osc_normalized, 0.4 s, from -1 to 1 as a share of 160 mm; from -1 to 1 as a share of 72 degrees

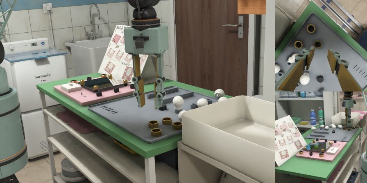R 424 -659 92, 1 2 -100, -53 85 2, 47. Base. Camera -170 -1557 430, 50 82 -27, 84 -54 -7

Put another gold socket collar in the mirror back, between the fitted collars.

[-0.024, -0.080, -0.154, -0.008, 0.001, -0.016, 0.47, 0.000, 0.000, 0.000]
